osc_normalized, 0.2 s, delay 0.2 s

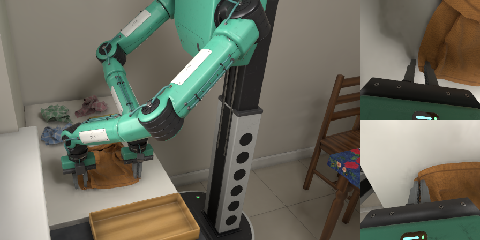R 377 121 794, 1 0 -100, 100 1 1, 3. L 586 113 794, -1 0 -100, -100 1 1, 21. Base. Camera 679 1141 1633, -36 -80 -49, -92 38 7

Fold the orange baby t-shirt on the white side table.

[0.000, 0.000, 0.000, 0.000, 0.000, 0.000, 0.97, 0.005, 0.000, 0.000, -0.001, 0.006, -0.001, 0.87, 0.000, 0.000, 0.000]
